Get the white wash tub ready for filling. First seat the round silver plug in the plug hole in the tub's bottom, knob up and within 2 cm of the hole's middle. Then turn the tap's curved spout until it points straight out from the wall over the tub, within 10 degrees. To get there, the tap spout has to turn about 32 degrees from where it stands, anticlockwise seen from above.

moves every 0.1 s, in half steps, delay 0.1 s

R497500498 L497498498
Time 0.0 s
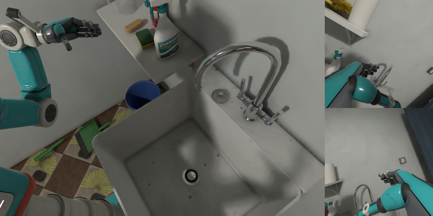C560 R460566213504511599592460501063t510492581i514569582m503570583r492570580l481569568e405606191 L447570336577508437438495422064t510508581i514431582m503430583r492430580l481431568e397611316

Lm500501500
R497498501 L497500501i499500500m500513499r500507501l500501501
R497498501 L497500501i497500500m500529490r500528496l501516505
Li497500500m501536475r501541478l504536497
Li497500500m501526472r502533465l505540478
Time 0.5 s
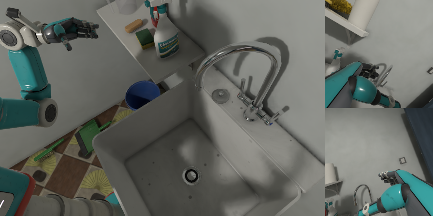C560 R460566213504511599592460501063t510492581i514569582m503570583r492570580l481569568e405606191 L447570336577508437437495422052t510508581i511431582m503460571r492460574l483451572e397611316

Lm501511480r501514473l503524470
Lr500502487l501506477
Lm500501496r500500497l500500491
Lm500500497
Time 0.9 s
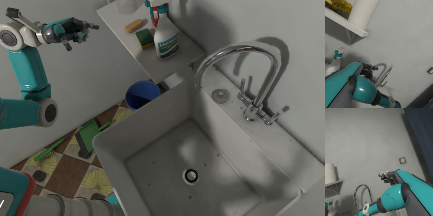C560 R460566213504511599592460501063t510492581i514569582m503570583r492570580l481569568e405606191 L447570336577508437437495422047t510508581i510431582m504472551r493474547l486475541e397611316

L498498499r500500498l500500499
L502498497501502498500
L511496493502506497500
L520492489505508496500r500500499l500500499
L528488484507510495500e527498506
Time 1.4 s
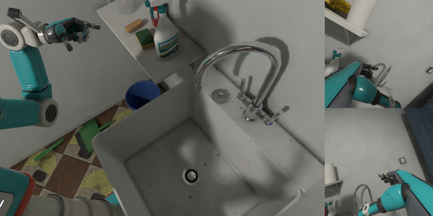C560 R460566213504511599592460501063t510492581i514569582m503570583r492570580l481569568e405606191 L449570335576508435435497424047t510508581i510431582m504471549r493474545l486475541e398611317

L536486477508514493500e536496505
L545482470512518491500e542494508
L549476463515520490500e546492508
L553472456519522488500e550488510
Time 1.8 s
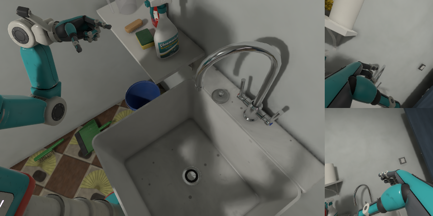C560 R460566213504511599592460501063t510492581i514569582m503570583r492570580l481569568e405606191 L458567329569510428427506432047t510508581i510431582m504471549r493474544l485475540e407609318

L555466448523522488500e552482509
L555464439529522486500e557478509
L556460430531522486500e560474509
L554458425535522483500e560468509
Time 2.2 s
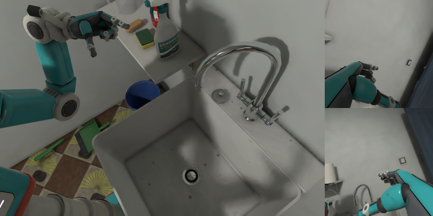C560 R460566213504511599592460501063t510492581i514569582m503570583r492570580l481569568e405606191 L470560318557518420419524447047t510508581i510431582m504471549r493474544l485475540e419605321

L550458420540522482500e557460509
L545460417547518483500e554456510
L539464416549516482500e552450509
L533470418555512481500
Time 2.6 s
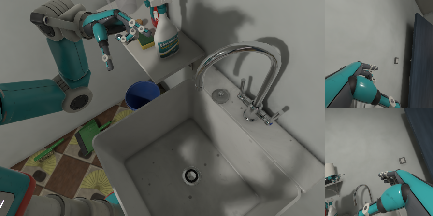C560 R460566213504511599592460501063t510492581i514569582m503570583r492570580l481569568e405606191 L481552301548537421417547471047t510508581i510431582m504471549r493474544l485475540e430596323

L531478421559510478500
L531486430560506479500
L528494442562502480500e530442512
L527502456565498479500e520440518
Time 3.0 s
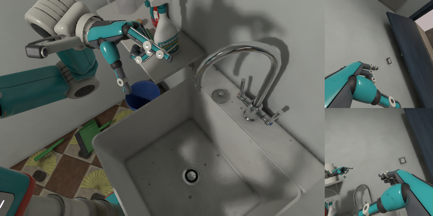C560 R460566213504511599592460501063t510492581i514569582m503570583r492570580l481569568e405606191 L489549286551561439424564501047t510508581i510431582m504471549r493474544l485475540e438584325

L529510473565494479500e511444518
L531516490565490479500e504448516
L532520504564488481500e499452518
L530522520562486485500e498454515
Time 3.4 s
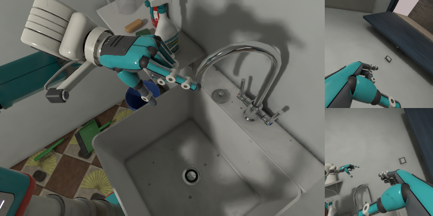C560 R460566213504511599592460501063t510492581i514569582m503570583r492570580l481569568e405606191 L496552282563574475432567530047t510508581i510431582m504471549r493474544l485475540e438572330

L530524536558484487500e494460515
L528526548557484489500e489466515
L523526557553484491500e483470518
L519526564550482494500e484474516
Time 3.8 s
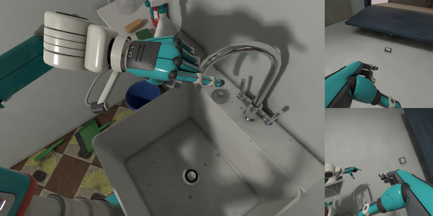C560 R460566213504511599592460501063t510492581i514569582m503570583r492570580l481569568e405606191 L503557291570570515433556549047t510508581i510431582m504471549r493474544l485475540e435564334

L514526568546482496500e484480516
L511526570542484499500e485488514
Re503498499 L505524567538484501500e481488512
L501522563534486501500e482492511
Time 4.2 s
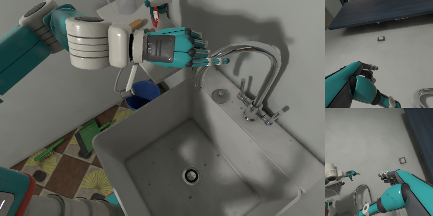C560 R460566213504511599592460501063t510492581i514569582m503570583r492570580l481569568e405606191 L507563307568559544428540557047t510508581i510431582m504471549r493474544l485475540e431561337

L499520559529488502500e486496508
Re502498501 L496518551523490504500e487496506
L494516543519490504500e488498505
L494514535515492502500e491502504
